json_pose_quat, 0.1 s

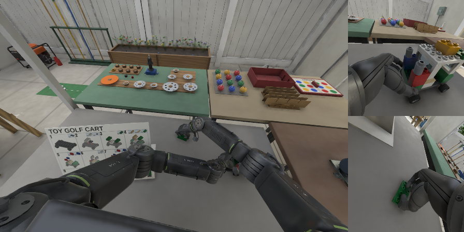R 552 33 767, -1 0 -100, 27 96 0, 12, tips 14 22 91, 14 57 91, 6 36 62, -8 34 55, -18 33 50. L 420 -251 805, 1 -76 -64, -100 -2 0, 41, tips 13 -3 105, 13 -74 106, 6 -38 53, -9 -36 47, -18 -35 43. Base. Head 10 48. Camera 132 13 1431, 66 12 -75, 17 -98 0
{"right": {"position": [0.552, 0.033, 0.767], "rotation": [0.006, -0.139, -0.990, -0.001], "gripper": 0.012, "thumb": [0.014, 0.022, 0.091], "index": [0.014, 0.057, 0.091], "middle": [0.006, 0.036, 0.062], "ring": [-0.008, 0.034, 0.055], "little": [-0.018, 0.033, 0.050]}, "left": {"position": [0.420, -0.251, 0.805], "rotation": [0.296, 0.646, -0.636, 0.301], "gripper": 0.041, "thumb": [0.013, -0.003, 0.105], "index": [0.013, -0.074, 0.106], "middle": [0.006, -0.038, 0.053], "ring": [-0.009, -0.036, 0.047], "little": [-0.018, -0.035, 0.043]}, "base": [0.000, 0.000, 0.000], "head": [0.174, 0.839]}

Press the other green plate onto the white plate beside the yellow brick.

{"right": {"position": [0.552, 0.034, 0.762], "rotation": [0.005, -0.139, -0.990, -0.001], "thumb": [0.014, 0.023, 0.091], "ring": [-0.008, 0.033, 0.055]}, "left": {"gripper": 0.025, "thumb": [0.014, -0.016, 0.105], "index": [0.013, -0.063, 0.105], "ring": [-0.009, -0.035, 0.047]}}
